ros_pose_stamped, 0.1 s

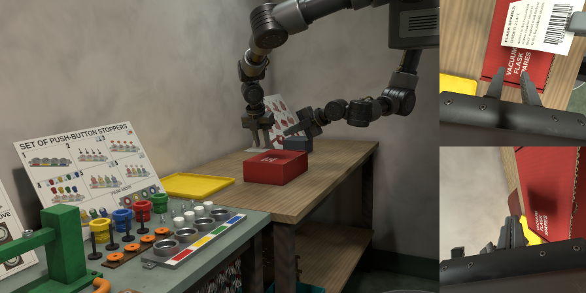R 509 7 914, 91 -3 -42, -42 1 -91, 0. L 572 95 885, 0 -35 -94, -100 0 0, 28. Base. Camera -69 1464 1160, 51 -84 -18, -86 -51 -5
right_pose: {position: {x: 0.5091, y: 0.0072, z: 0.9136}, orientation: {x: -0.588, y: 0.605, z: -0.385, w: 0.374}}
right_gripper: {position: 0.0000}
left_pose: {position: {x: 0.5724, y: 0.0950, z: 0.8849}, orientation: {x: 0.697, y: -0.695, z: 0.126, w: 0.124}}
left_gripper: {position: 0.0282}
base: {forward: 0.0000, left: 0.0000, turn_left: 0.000}

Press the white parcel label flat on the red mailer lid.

right_pose: {position: {x: 0.5080, y: 0.0088, z: 0.8884}, orientation: {x: -0.590, y: 0.604, z: -0.383, w: 0.375}}
right_gripper: {position: 0.0001}
left_pose: {position: {x: 0.5724, y: 0.0943, z: 0.8851}, orientation: {x: 0.697, y: -0.695, z: 0.126, w: 0.123}}
base: {forward: 0.0001, left: 0.0000, turn_left: 0.000}
